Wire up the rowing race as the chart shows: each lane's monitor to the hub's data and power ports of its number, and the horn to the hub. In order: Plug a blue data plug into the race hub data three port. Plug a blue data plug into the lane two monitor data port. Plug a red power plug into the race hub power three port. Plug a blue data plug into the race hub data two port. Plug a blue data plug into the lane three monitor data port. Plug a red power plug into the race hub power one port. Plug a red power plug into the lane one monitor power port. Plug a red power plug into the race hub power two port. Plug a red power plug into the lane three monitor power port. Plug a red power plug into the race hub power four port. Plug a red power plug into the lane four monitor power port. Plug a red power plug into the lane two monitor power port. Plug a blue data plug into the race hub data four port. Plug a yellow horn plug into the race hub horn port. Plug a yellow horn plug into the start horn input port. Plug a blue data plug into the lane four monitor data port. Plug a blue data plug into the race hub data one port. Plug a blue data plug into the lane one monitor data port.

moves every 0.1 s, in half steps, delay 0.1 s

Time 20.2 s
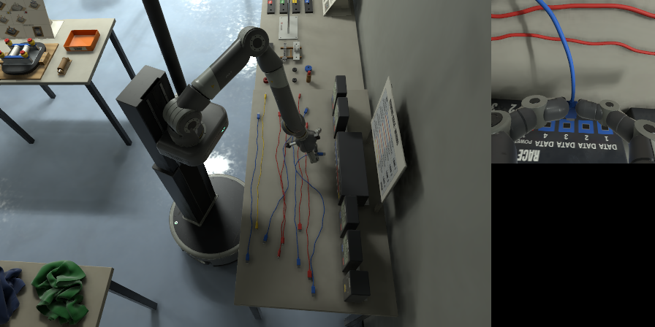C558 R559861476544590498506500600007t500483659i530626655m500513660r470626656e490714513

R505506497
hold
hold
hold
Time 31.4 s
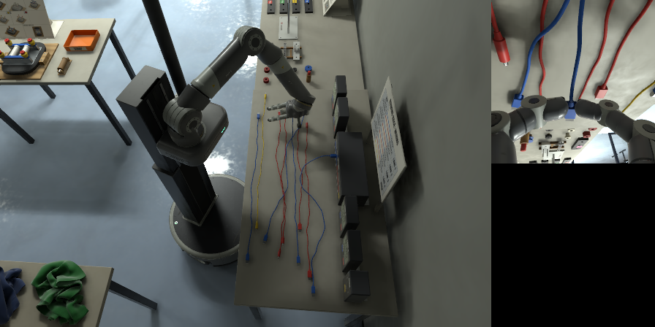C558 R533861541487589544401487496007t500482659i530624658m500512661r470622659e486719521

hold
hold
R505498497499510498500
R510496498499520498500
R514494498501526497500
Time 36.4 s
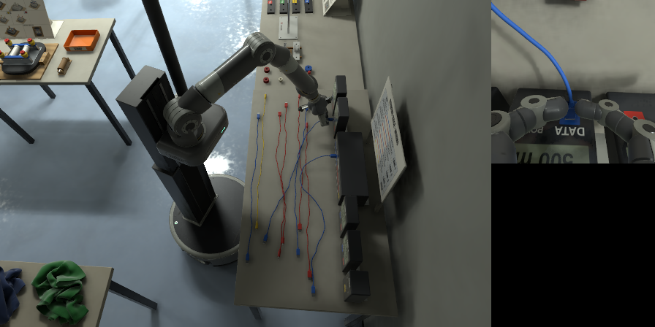C558 R578863531544590496510500600007t500482659i530626656m500512660r470624657e495721509

R518500496
R521500497
R521500497
R522498496r500506494
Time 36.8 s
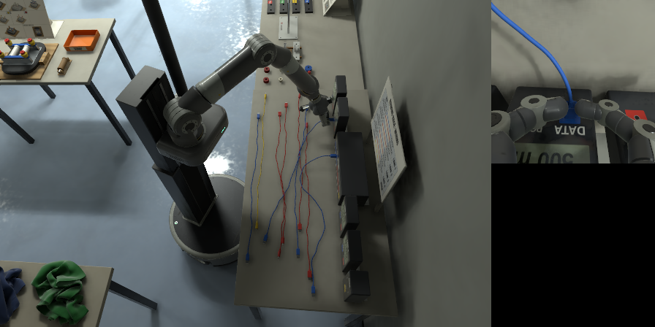C558 R580863531544590496510500600007t500482659i530626656m500512660r470625657e496722508

hold
hold
R514498498r500505494
R508498498
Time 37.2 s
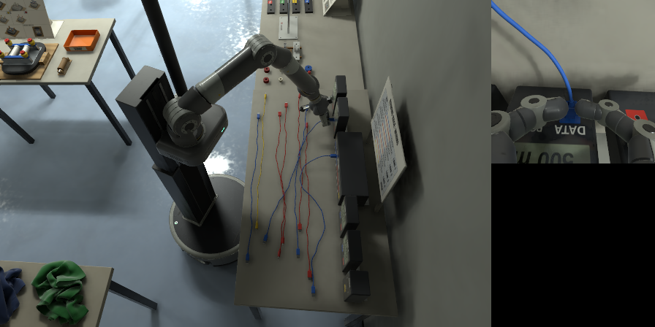C558 R580863530544590496510500600007t500482659i530626656m500512660r470628654e496722508

R506498499r500504495
hold
hold
R505500497t500510494m500484491r500501499
R504498498t500500499m500499500r500501500
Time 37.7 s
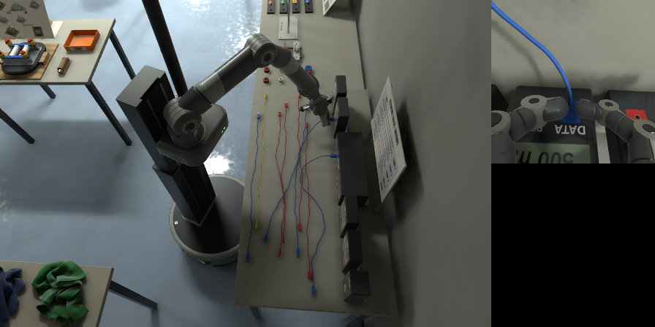C558 R580863531544590496510500600007t500482659i530626656m500512661r470628654e496722508

R501498497t500498500m500501500
R496492497t500497500m500503500r500499500
R482474500500500500500t500496500m500504500r500499501
R466456503500496500500t500493500m500509500r500498502
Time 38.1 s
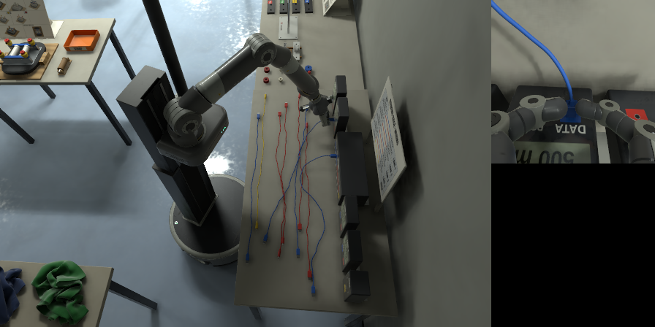C558 R580862530544590496510500600009t500481659i530626656m500513661r470627654e495721509

R450448506502486499500t500496499i500499501m500507499r500498503
R441452506502476499500t500498499r500499502
R443472507501470502500
R452492507501466502500t500501500r500499501
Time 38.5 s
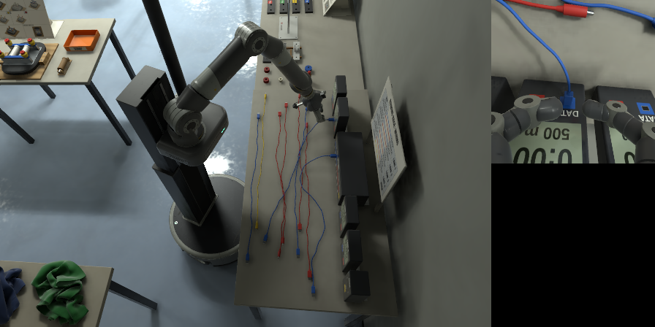C558 R568851532545589503496499600022t500476658i530625656m500521660r470626656e485706512

R458504504503464501500e466492536
R456506505503464501500e465498539
R456504505503466501500e474502530
R460504504503466501500e482500517
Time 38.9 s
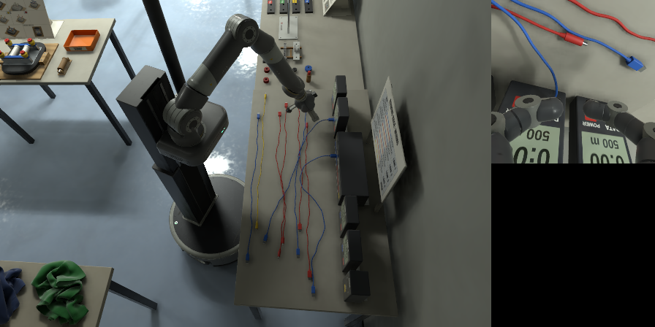C558 R558851534542589517469497595021t500477658i530625656m500521660r470624658e478705520

R462504504504464503500e491500509
R461506505502464504500e498498501
R461504505501466502500
R459504506503466501500
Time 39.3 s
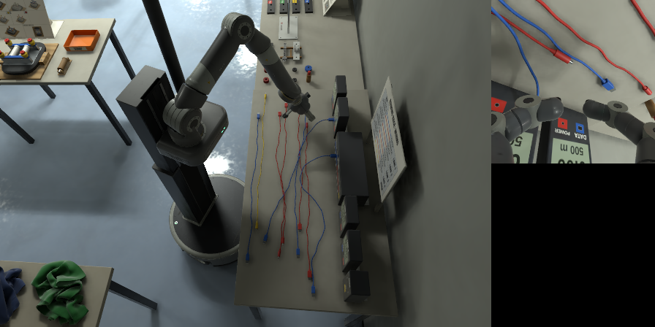C558 R549852535534590528444495583021t500477658i530625656m500521660r470624658e476705521

R459504506504464503500
R461504505502464504500
R462504504502464504500
R461504505502464504500
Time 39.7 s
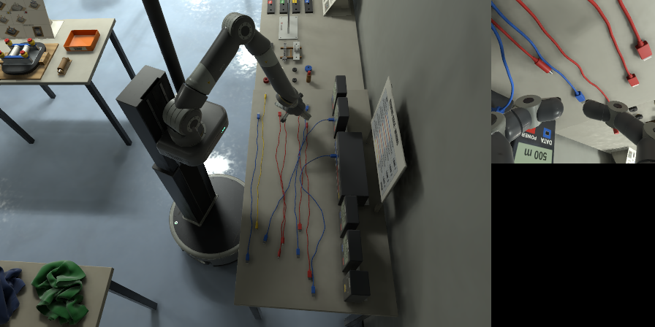C558 R540853537524590538423493564021t500477658i530625656m500521660r470624658e478704519

R460504508502464504500e504502498
R460504508502464504500e502506504
R461504505502464504500
R461504505502464504500
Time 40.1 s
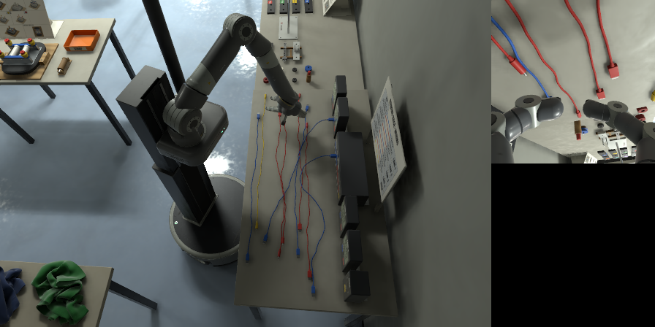C558 R530854539510589543409491540021t500477658i530625656m500521660r470624658e478705519

R461504507502466504500
R462506509501466502500
R465512510499468503500
R468520513500470504500
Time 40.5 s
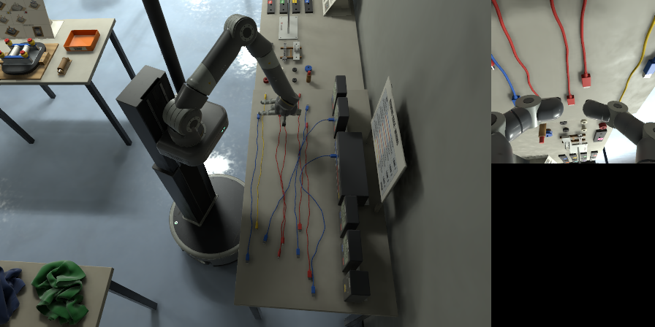C558 R521855541497589545402489514021t500477658i530625656m500521660r470624658e479707520

R476528516501478502500
R484532517501486502500
R490522511501492502500e500522513
R496506502500498500500
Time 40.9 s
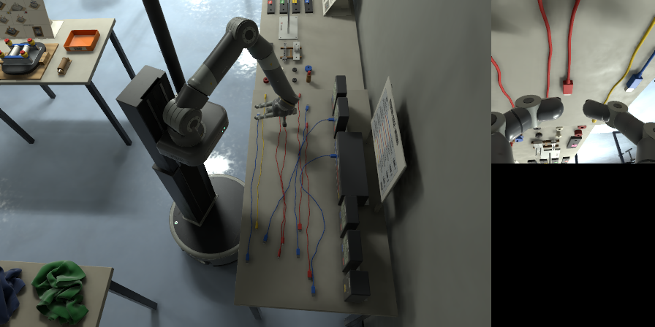C558 R516861544488589544401487499021t500477658i530625656m500521660r470624658e480713523

hold
hold
R501520513
R504540527
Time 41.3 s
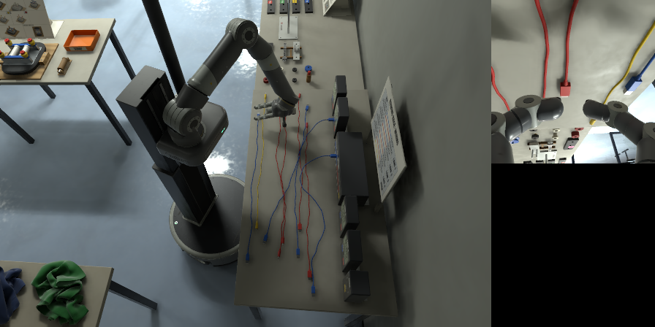C558 R516862544488589544401488499021t500477658i530625656m500521660r470624658e480714524

R504544527
R503538516
R501530506
R499522503
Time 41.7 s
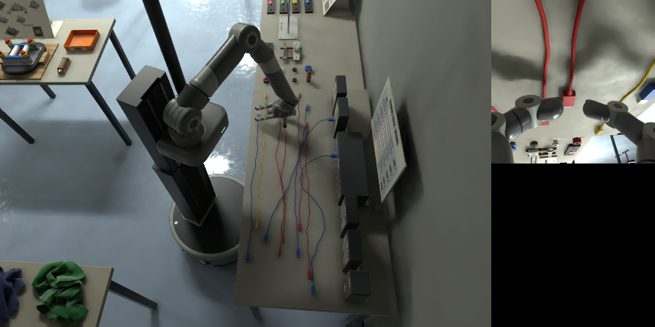C558 R517871549488589544401487499021t500477658i530625656m500521660r470624658e482721526

R501514502
R500506500
R499502498
hold
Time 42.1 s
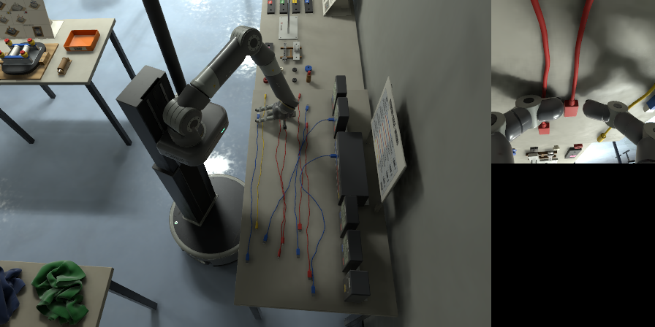C558 R517874550488589544401488499021t500477658i530625656m500521660r470624658e483723526

hold
R497502499
R496502497
hold
R499502498
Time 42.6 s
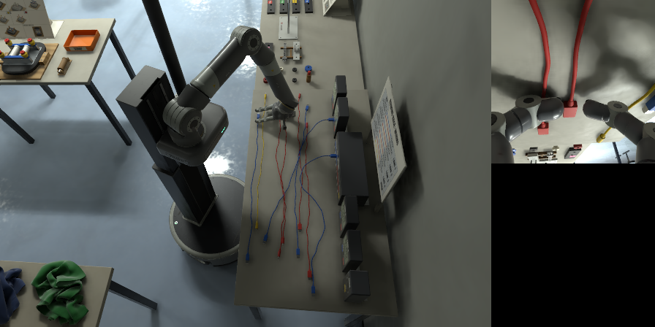C558 R517874549489589544401488499021t500477658i530625656m500521660r470624658e482723526

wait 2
Rt500504500m500495500
hold
Rt500504500m500495500
Rt500504500m500495500
Rm500495500
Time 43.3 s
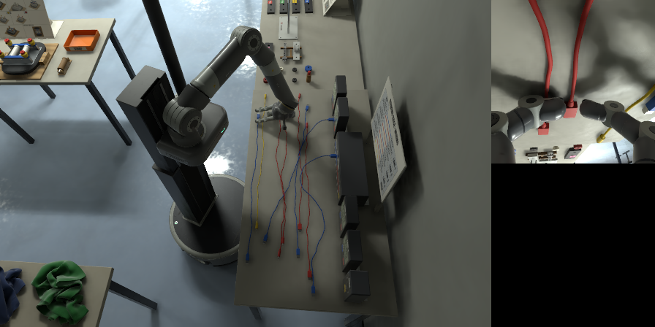C558 R517874549489589544401488499013t500480658i530625656m500516660r470624658e483724526

Rt500503500m500495500
Rt500499500m500499500
Rt500507496i500496503m500488493r500499501
Rt500513492i500493506m500478486r500495504
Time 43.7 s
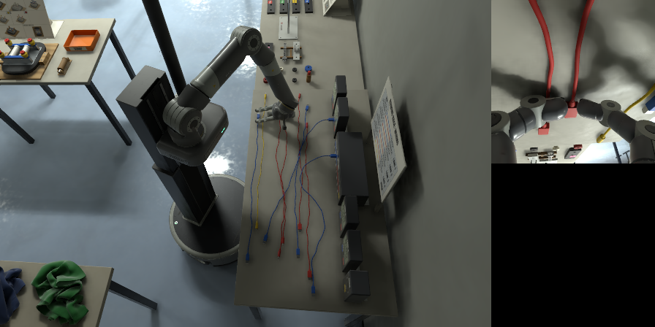C558 R517874549489589544401488499010t500481658i530625657m500514661r470624658e483723526

Rt500518489i500493506m500472480r500492507
R500498500i500492506m500471480r500491507
R500490500t500519489i500492506r500492506
R500478500i500492506r500492506
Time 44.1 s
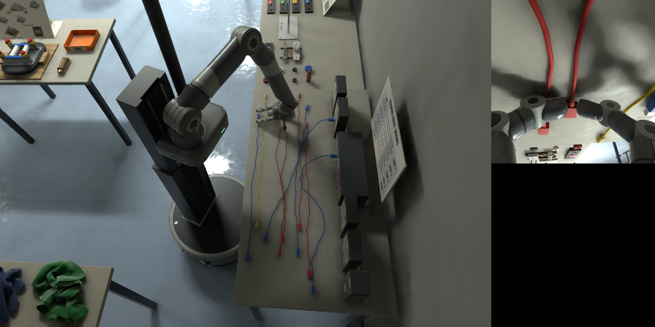C558 R517874549488589544401488499009t500481659i530617663m500513660r470615665e482723526

R500464500t500520487i500492505m500471480r500492505
R500454500t500521486i500492505r500493505
R500448500i500492505r500496502e479460499
R500460500i500492505r500496502
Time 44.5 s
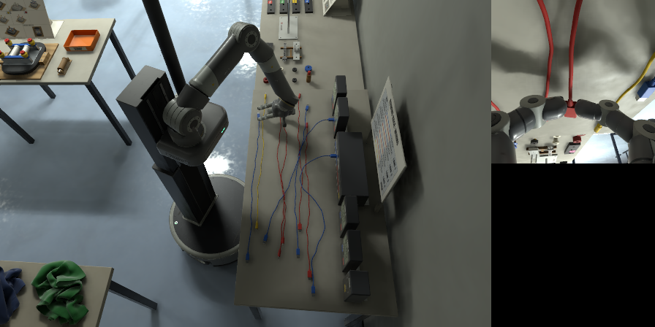C558 R517865549489589544401488499008t500481660i530607670m500512660r470607671e479715525

R498482501i500492505r500501499
hold
hold
hold
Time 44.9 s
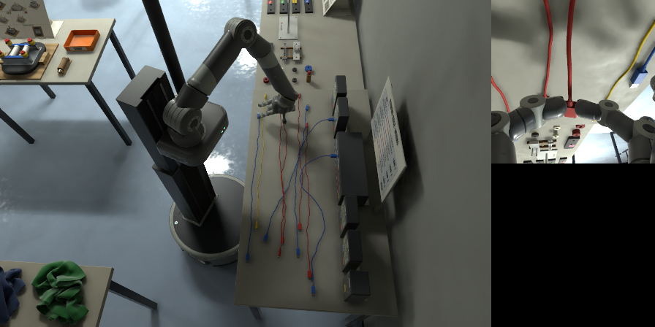C558 R517861549488589544401488499008t500481660i530599675m500512660r470603674e478713525

Ri500506496r500507496
Ri500515491
Ri500516490r500507496
Ri500516489r500508494
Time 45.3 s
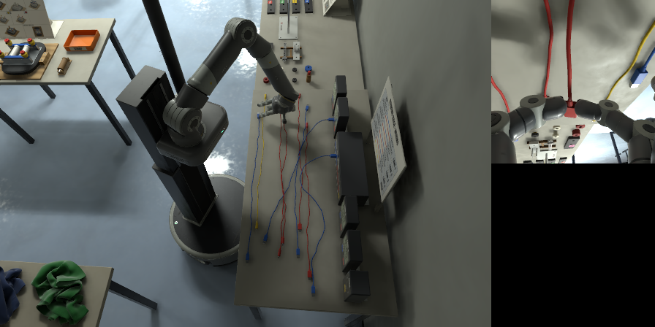C558 R517861549488589544401488499008t500480660i530607670m500512660r470608670e478713525

Ri500513490r500508494
Ri500512490
Rr500506495
Rr500506495
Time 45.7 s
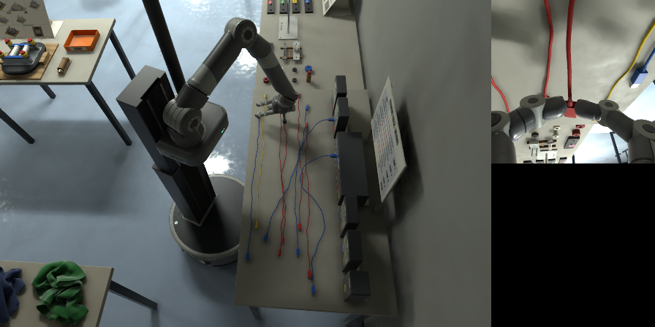C558 R517861549488589544401488499008t500480660i530622659m500512660r470613667e478713525

hold
hold
R523496492500508500500
R549490481499518498500
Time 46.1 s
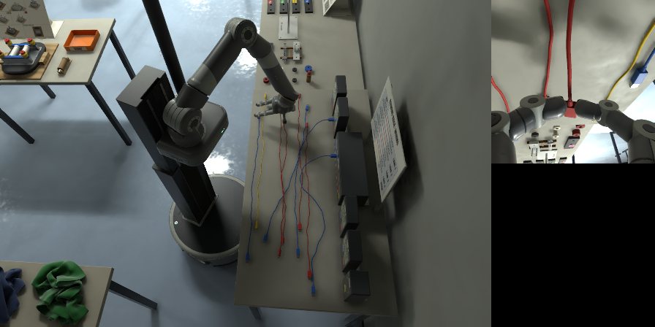C558 R519861549490589544401488501008t500480660i530626656m500512660r470615665e479713524

R568486470501526497500
R574486461501532497500
R571486449501534497500e520496477
R565488441500534496500e517494479
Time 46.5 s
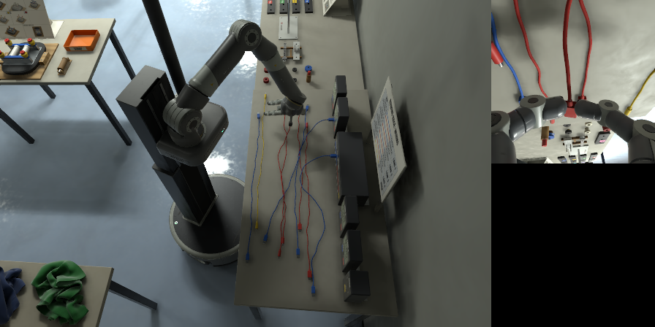C558 R535858540501589545403489524008t500480660i530626656m500512660r470615665e483712519

R557490433498534496500
R547492427498534496500
R538492422498534496500
R532494418498534496500
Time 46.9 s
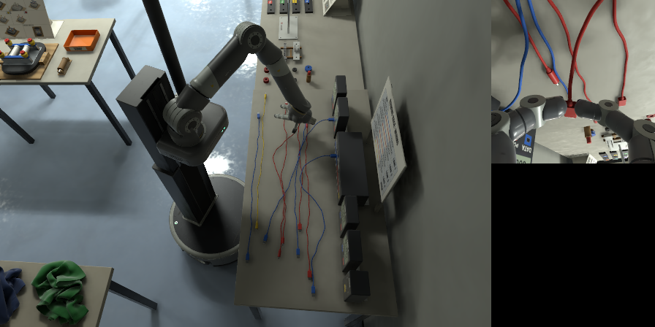C558 R546856524515589542413492549008t500480660i530626656m500512660r470615665e488710512

R527494417498534496500
R522496415498534496500e510494480
R517498415498534496500e509496482
R513500414498534496500e510496480
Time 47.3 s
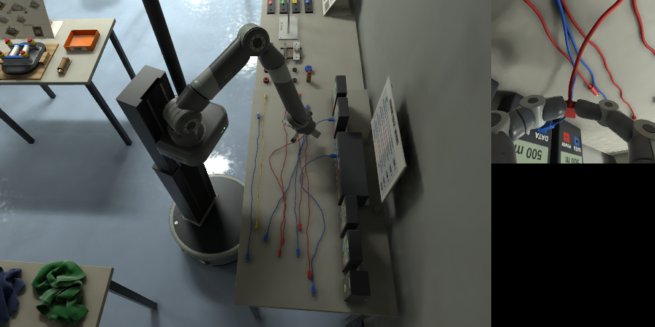C558 R551855505528589536429494570008t500480660i530626656m500512660r470615665e490708507

R510498413496534497500e510496480
R508500414497534499500e509498482
R505500416497534499500
R504500414496534497500
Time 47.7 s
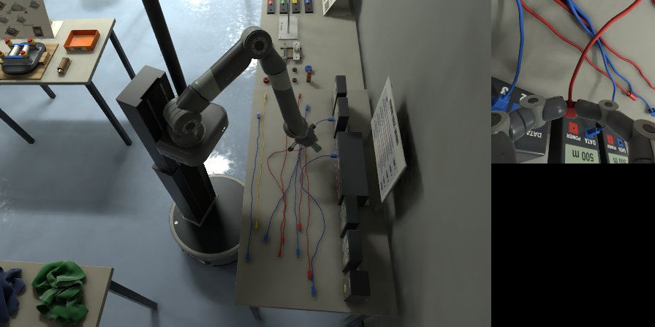C558 R553855485537589525450496586008t500480661i530626656m500512660r470615665e493708502

R501500413496534497500
R499502414496534497500
R498502415496534497500e510508489
R498502415497534499500e512510488
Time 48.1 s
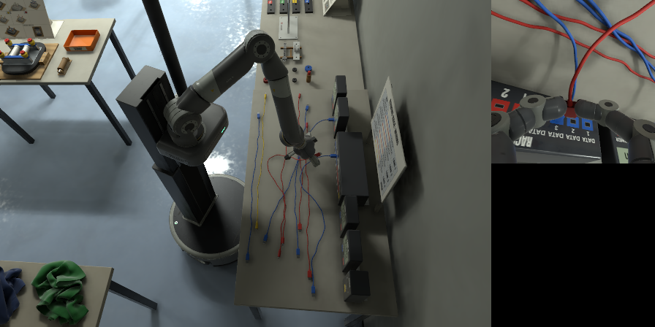C558 R553856465544589512474499597008t500480661i530626656m500512660r470615665e496708498

R496504416496534500500
R498506417496534500500
R506514424497530499500
R513522434497526499500
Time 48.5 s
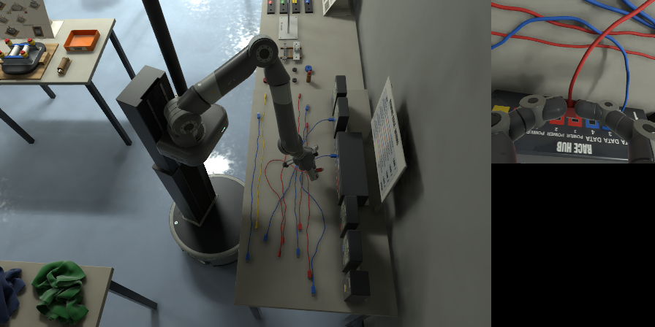C558 R553857449546589501497501600008t500480661i530626656m500512660r470615665e498710494

R518528454497518499500
R522526472497512499500
R514516487
hold
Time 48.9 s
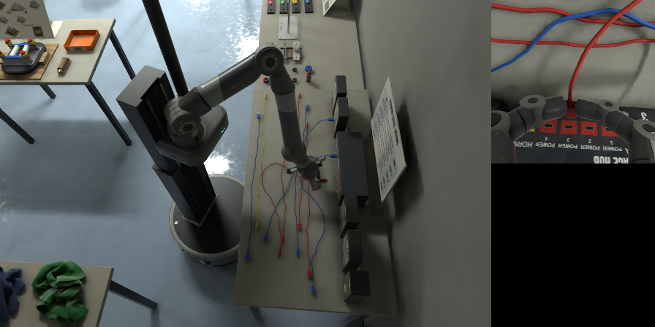C558 R557863439546589494510502599008t500480661i530626656m500512660r470615665e503717490

hold
hold
R517500499
R536500496
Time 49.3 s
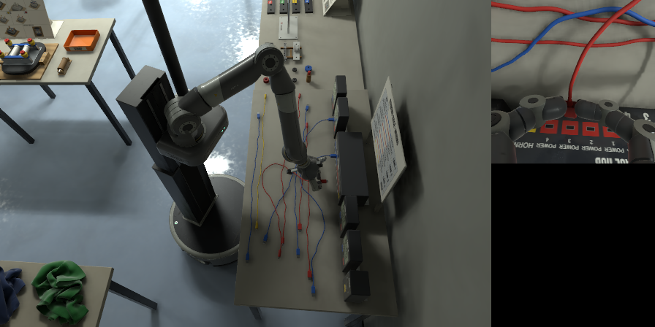C558 R559863439546589493510502600008t500480661i530626656m500512660r470615665e503717489

R540500496501500502500
R536500496
R528498498e505504491
R522498499
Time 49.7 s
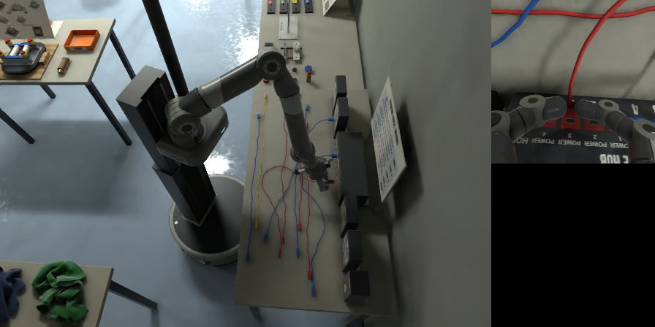C558 R567863439545589494510502600008t500480661i530626656m500512660r470615665e505717485

R517500499
R514500498
R513498499
R515498499
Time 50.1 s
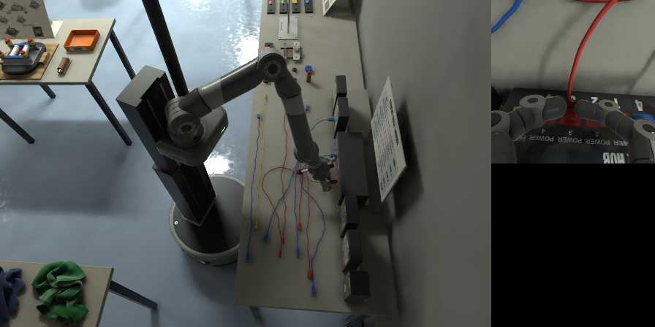C558 R569863438545589494510502600008t500480661i530626656m500512659r470615665e505718484

R515500499
hold
hold
R520500500
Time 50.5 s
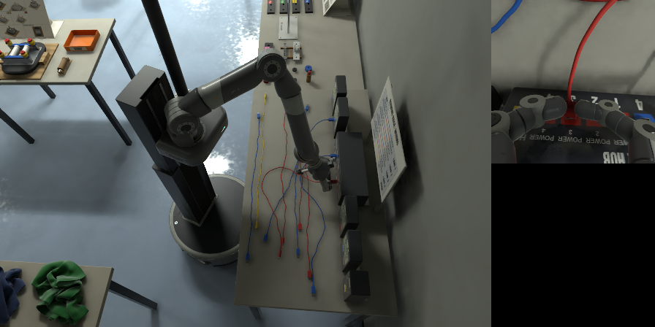C558 R569863438545589493510503599008t500480661i530626656m500512659r470615665e505718484

R524500500
R526498499
hold
hold
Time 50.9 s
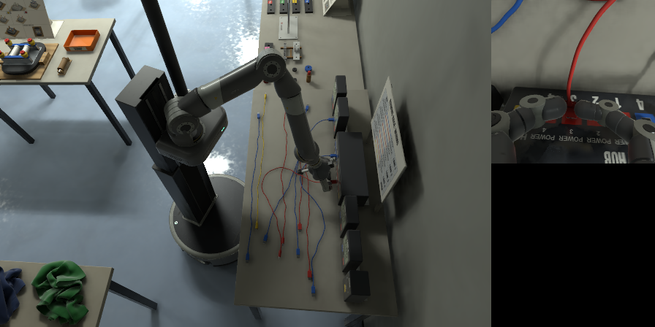C558 R569862438545589493510503599008t500480661i530626656m500512659r470615665e505718483

Rr500506495
R519502502
R495502504r500506495
R468502506r500506495
R445502506r500506495
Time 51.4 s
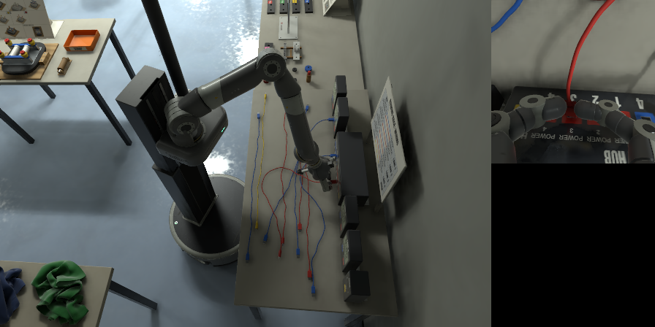C558 R568863439545589493510502599007t500480661i530626656m500510658r470619662e505717486

R444498504m500478486r500506495
R466500503r500505495
Rr500503497
hold
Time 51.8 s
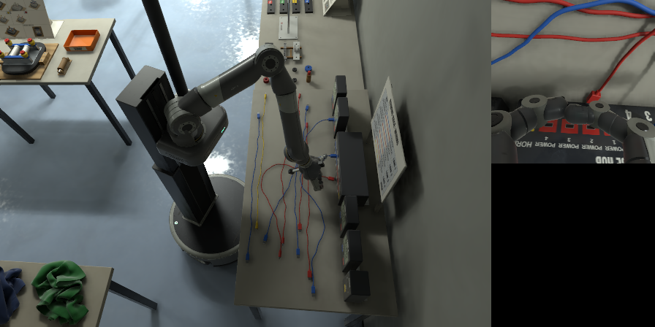C558 R559863439545589494510502600000t500482660i530626656m500501650r470625657e503717489

hold
hold
hold
hold
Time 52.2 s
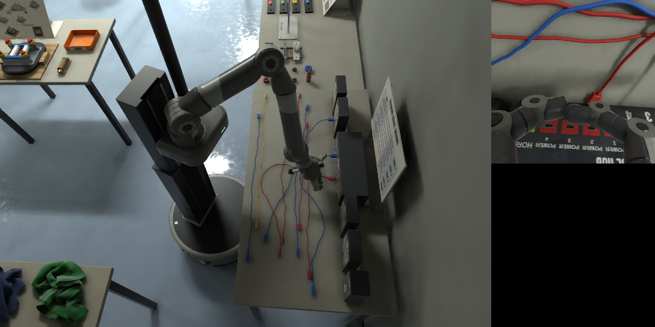C558 R559863439545589494510502600000t500482660i530626656m500501650r470626656e503717489

R501490515504502500500t500496498i500499501m500519510r500499501
R501482530509502500500t500494499m500520510
R501492544513502500500
R502506550516504501500t500495500
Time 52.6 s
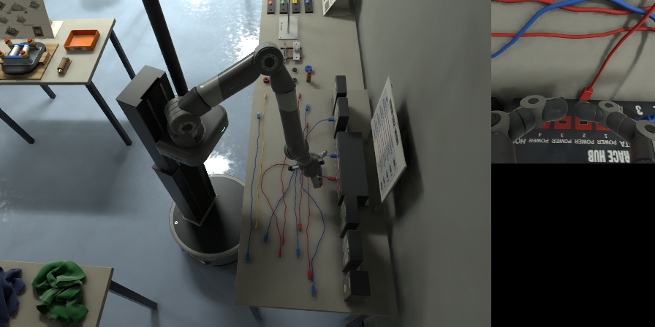C558 R559861446545589499511496599015t500479659i530625657m500517659r470625656e502713487

R503512543515504499500t500498499
R502512532511502499500
R499508516507500501500
hold
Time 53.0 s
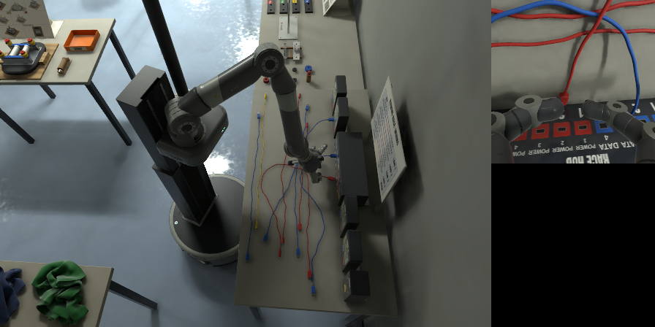C558 R559863453545589505513488598020t500477658i530625657m500521660r470625656e503713485

hold
hold
R511524499
R522546496
